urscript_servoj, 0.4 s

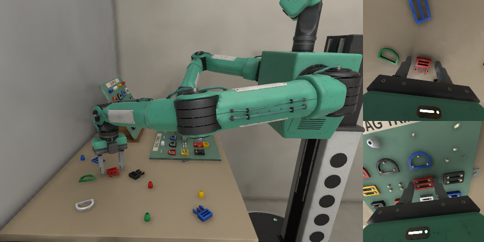R joints 96 40 -114 119 -96 70 -102, 478 -157 29, 0 1 -100, 1 -100 -1, 48. L joints 85 19 -99 60 91 -78 -17, 748 142 20, 1 0 -100, -84 -54 -1, 60. Torso joints 580. Base. Camera 493 850 453, 0 -95 -33, -100 -1 2
servoj([1.6817, 0.7022, -1.9928, 2.0760, -1.6680, 1.2190, -1.7768]) # right
rq_move(144) # right
servoj([1.4863, 0.3338, -1.7277, 1.0387, 1.5854, -1.3636, -0.2920]) # left
rq_move(117) # left
set_torso([0.580])
set_base([0.000, 0.000, 0.0000])

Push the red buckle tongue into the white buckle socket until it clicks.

servoj([1.6712, 0.7017, -1.9981, 2.0742, -1.6836, 1.2107, -1.7734]) # right
rq_move(167) # right
servoj([1.4786, 0.3341, -1.7282, 1.0389, 1.5797, -1.3570, -0.2907]) # left
set_base([0.000, 0.000, 0.0001])
